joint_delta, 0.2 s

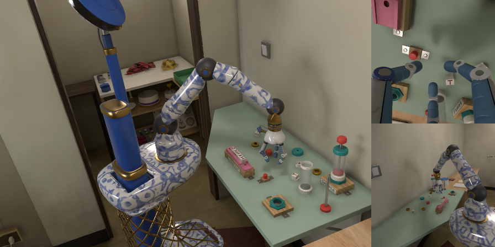R joints 47 35 -4 95 -2 52 -16, 359 -387 93, -7 -3 -100, 84 -55 -4, 43, tips 0 -29 146, 25 15 146, -25 14 146. Torso joints 526. Camera -607 -1179 980, 48 74 -47, 79 -60 -13

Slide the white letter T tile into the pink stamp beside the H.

R512594504347479553445501t500500500i500500500m500500500
